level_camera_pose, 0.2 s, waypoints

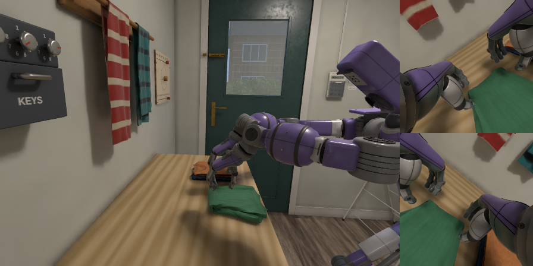R 97 341 831, 2 100 -5, -100 1 -5, 39, tips 15 20 125, 21 74 125, 4 74 125, -12 75 122. L 89 342 701, 3 99 9, 98 -1 -21, 40, tips 14 -19 124, 21 -74 125, 4 -74 125, -13 -75 122. Base. Camera 449, 0 21 98, 100 -2 0
R524585458502600495400501495039t500500500i500500500m500500500r500500500 L522586425503599509598499479040t500500500i500500500m500500500r500500500 B500500500

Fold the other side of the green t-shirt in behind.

R533583457501600495400500495036t500503500i500497500m500497500r500497500 L531583425503599510598499479036t501497500i500502500m500503500r500503500
